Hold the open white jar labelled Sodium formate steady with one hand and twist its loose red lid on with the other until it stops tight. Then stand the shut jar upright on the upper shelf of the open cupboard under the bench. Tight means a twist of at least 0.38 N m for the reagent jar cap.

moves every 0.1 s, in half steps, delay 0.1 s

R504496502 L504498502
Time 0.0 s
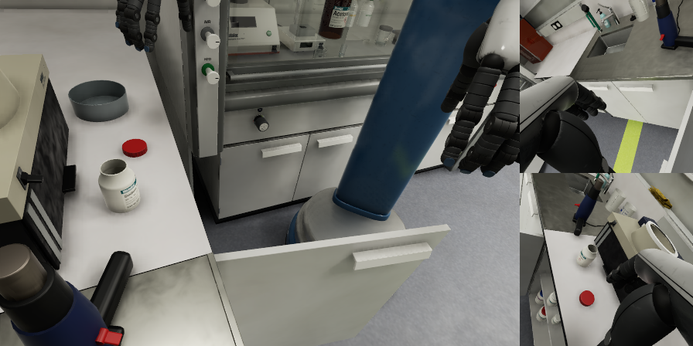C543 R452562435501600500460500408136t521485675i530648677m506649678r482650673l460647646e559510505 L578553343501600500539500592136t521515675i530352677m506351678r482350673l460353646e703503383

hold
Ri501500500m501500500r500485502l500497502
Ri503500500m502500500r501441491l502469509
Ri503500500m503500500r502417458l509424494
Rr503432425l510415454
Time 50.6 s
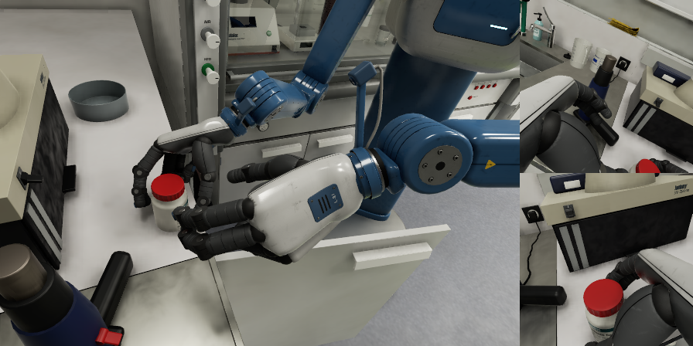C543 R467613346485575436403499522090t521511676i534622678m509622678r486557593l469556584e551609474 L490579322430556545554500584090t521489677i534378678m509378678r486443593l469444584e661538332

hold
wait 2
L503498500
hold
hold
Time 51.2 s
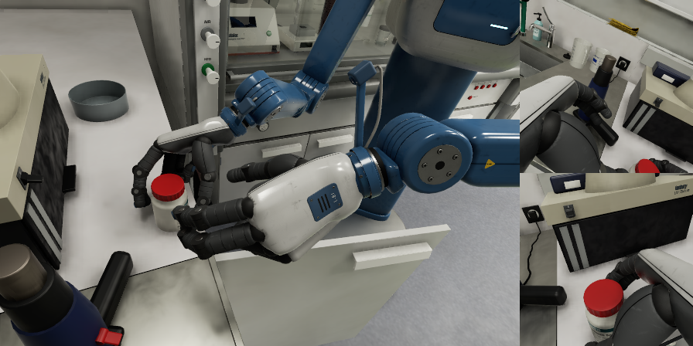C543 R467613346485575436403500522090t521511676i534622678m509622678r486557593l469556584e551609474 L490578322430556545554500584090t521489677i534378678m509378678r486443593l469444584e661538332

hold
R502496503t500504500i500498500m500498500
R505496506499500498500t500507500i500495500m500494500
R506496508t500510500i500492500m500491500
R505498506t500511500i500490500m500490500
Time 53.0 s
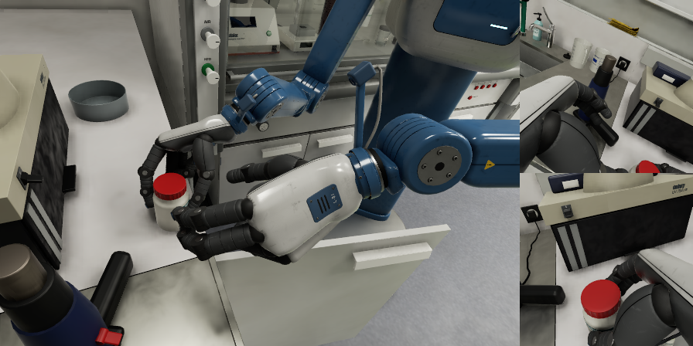C543 R467613347486575436403501522055t521528676i534603678m509606678r486558585l470558577e552609475 L490579322430556545554500584090t521489677i534378678m509378678r486443593l469444584e661538332

R525462506500508500500e504500479
R547462511500514500500r499501497l500501497e497500490
R568468515500520500500e486496501
R590480520500528500500t504539489i498483496r499502498e496498498
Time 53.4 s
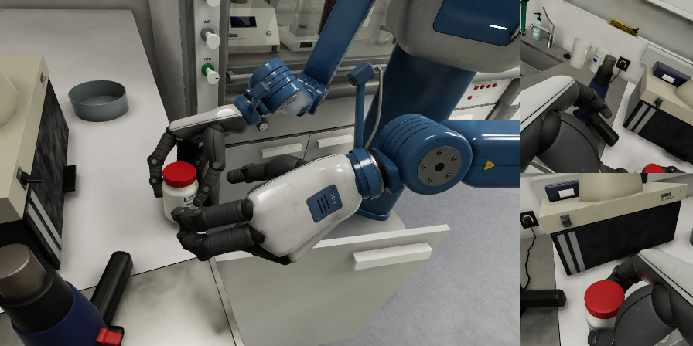C543 R473606349481575437404501530054t521529676i534602678m509606678r486559581l469559573e552610473 L490579322430556545554500584090t521489677i534378678m509378678r486443593l469444584e661538332

R602494521502532499500e505500491
R598510527502534499500e516504485
R582520532502536499500e512502486
R555538540502536499500e521504491
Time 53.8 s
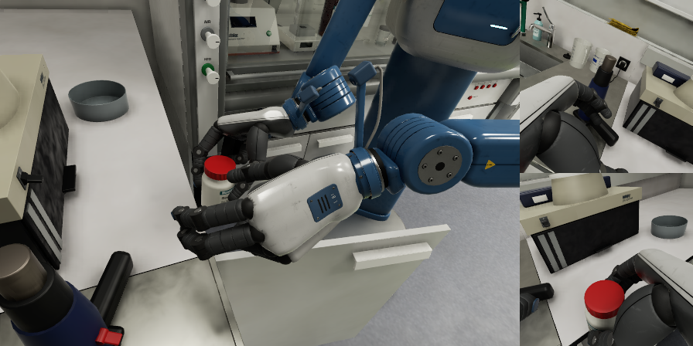C543 R490605353468575442412500548054t521529676i534602678m509606678r485560580l469559572e554610474 L490579322430556545554500584090t521489677i534378678m509378678r486443593l469444584e661538332

R526554548502536499500t503538490e535506495
R502570557503536498500e541510503
R490578562503536498500e538508506
R482580563502536499500e535506505
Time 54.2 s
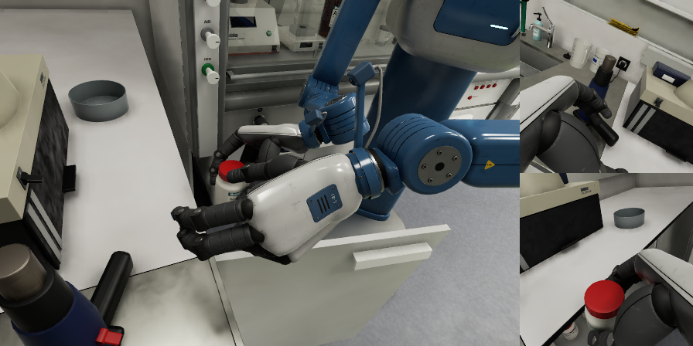C543 R495616363454575452428501569054t521529676i534602678m509606678r485560580l469559572e561612475 L490579322430556545554500584090t521489677i534378678m509378678r486443593l469444584e661538332

R480580565502536499500t503536490i497484496m500480494e532506502
R480580565502538499500e529504495
R482580563502538499500e527504489
R480578562502538499500t503537490e539502479
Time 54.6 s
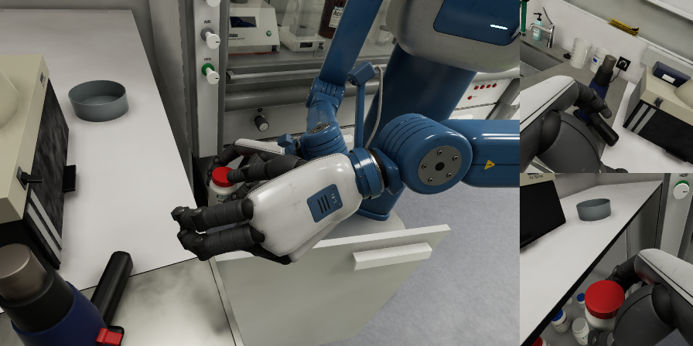C543 R490635378443575467451501587054t521529676i534602678m509606678r485560580l469559572e568613477 L490579322430556545554500584090t521489677i534378678m509378678r486443593l469444584e661538332

R479578563503536500500e538502474
R480578562501536502500e527500473
R481578559500536500500e513500472
R481566553502534499500e503498469
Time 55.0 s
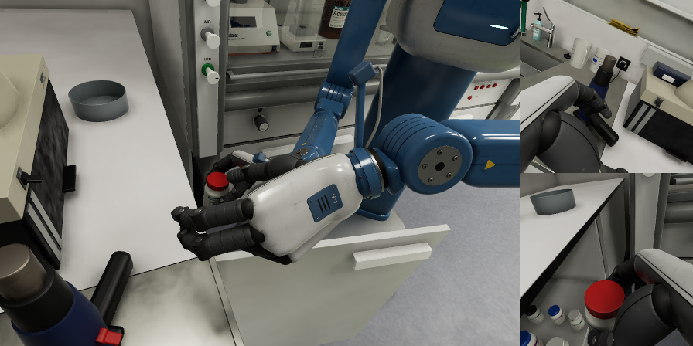C543 R485650390437575480471501596054t521529676i534602678m509606678r485560580l469559572e575614475 L490579322430556545554500584090t521489677i534378678m509378678r486443593l469444584e661538332

R483554547502528499500
R491538533502520499500
R496522521502512499500
R500506510
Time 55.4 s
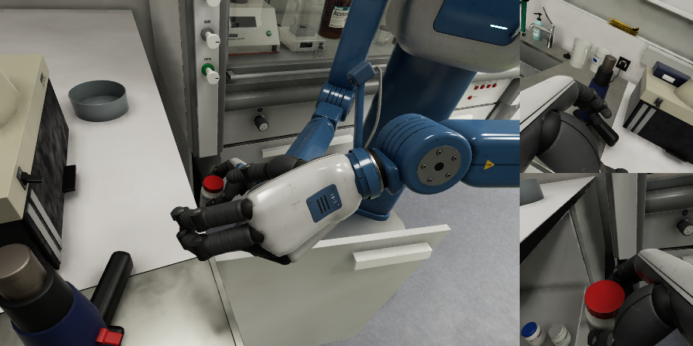C543 R481663401434575494492500600054t521529676i534602678m509606678r485560580l469559572e576614471 L490579322430556545554500584090t521489677i534378678m509378678r486443593l469444584e661538332

R501498504499502498500
hold
hold
hold
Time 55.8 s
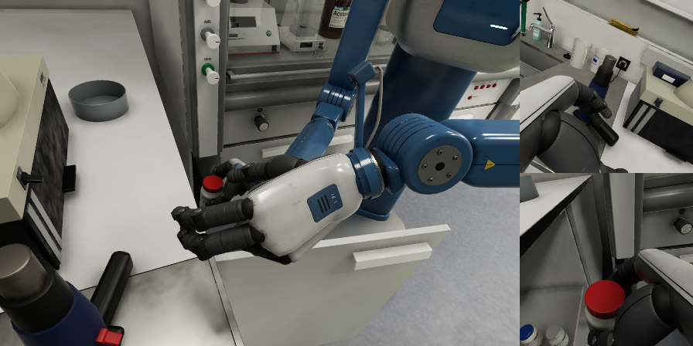C543 R481664402435576495493501600054t521529676i534602678m509606678r485560580l469559572e577614471 L490579322430556545554500584090t521489677i534378678m509378678r486443593l469444584e661538332

R503500500 L502496503
R503508500e494510492 Le496502498
R501518502e494522492 Le496508495
R501526502e495532494 L504496502e497512493
R501530502e497534493 Le497512493
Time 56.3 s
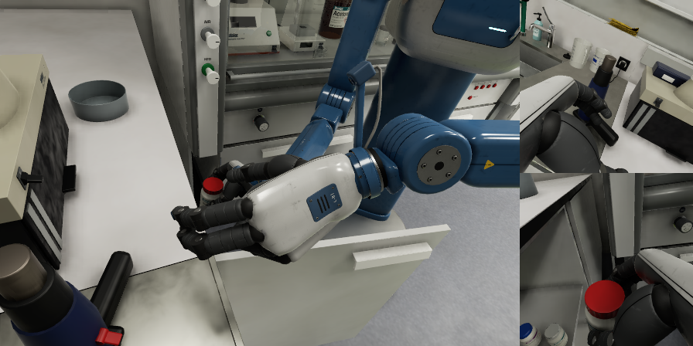C543 R481667402435576495493501600054t521529676i534602678m509606678r485560580l469559572e576616471 L490579322430556545554500584090t521489677i534378678m509378678r486443593l469444584e661539332

R503534500e497538493 Le497514493
R504536502e497540493 Le497516493
R504534502e497540493 Le497516493
R501530502e497536493 L504496502e496514495
